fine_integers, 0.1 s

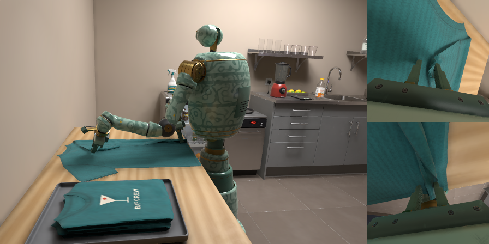R 167 129 30, -21 -20 -96, 70 -72 0, 28. L 412 572 36, 58 -9 -81, 61 -62 50, 30. Base. Camera -673 1444 523, 52 -82 -24, -84 -54 5
16740,12891,2960,27865,11276,-4072,2823,41161,57249,3567,24535,11401,7227,3014,0,0,0

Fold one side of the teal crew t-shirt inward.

16386,13125,2973,27872,11275,-4053,2823,39761,58724,3921,24528,11405,7230,3014,14,-8,-3
